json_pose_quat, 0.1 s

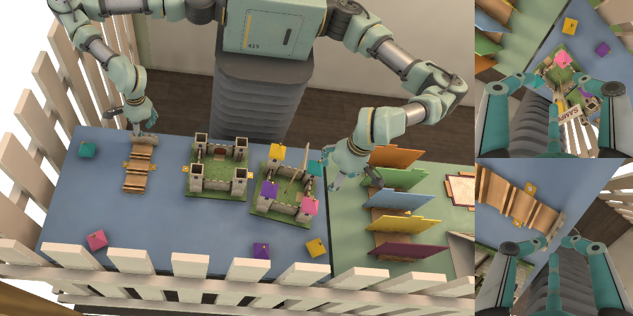R 298 -379 106, 0 1 -100, -100 -1 0, 27, tips 0 -22 146, 18 11 146, -18 10 146. L 504 197 288, 0 0 -100, 92 -39 0, 68, tips 0 42 147, 36 -21 147, -36 -21 147. Base. Camera 952 -149 1129, -49 8 -87, -4 99 11
{"right": {"position": [0.298, -0.379, 0.106], "rotation": [0.003, -0.710, 0.704, 0.002], "gripper": 0.027, "thumb": [0.000, -0.022, 0.146], "index": [0.018, 0.011, 0.146], "middle": [-0.018, 0.010, 0.146]}, "left": {"position": [0.504, 0.197, 0.288], "rotation": [0.003, -0.833, -0.554, 0.000], "gripper": 0.068, "thumb": [0.000, 0.042, 0.147], "index": [0.036, -0.021, 0.147], "middle": [-0.036, -0.021, 0.147]}, "base": [0.000, 0.000, 0.000]}

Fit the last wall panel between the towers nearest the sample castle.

{"right": {"position": [0.298, -0.380, 0.094], "rotation": [0.002, -0.709, 0.705, 0.002]}, "left": {"position": [0.505, 0.197, 0.287], "gripper": 0.069, "thumb": [0.000, 0.043, 0.146], "index": [0.037, -0.022, 0.147], "middle": [-0.037, -0.022, 0.147]}, "base": [0.000, 0.000, -0.001]}
